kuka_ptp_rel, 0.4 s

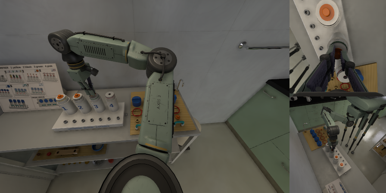R joints 21 114 -81 95 114 -97 2, 657 251 194, 0 0 -100, 97 -26 0, 12. Torso joints 615. Base. Head -5 45. Camera 237 -7 547, 71 -6 -71, -9 -100 0

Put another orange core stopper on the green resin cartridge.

PTP_REL {A1 0.04, A2 -0.79, A3 -0.47, A4 0.70, A5 -0.77, A6 0.59, A7 0.32}
GRIP(0.3)
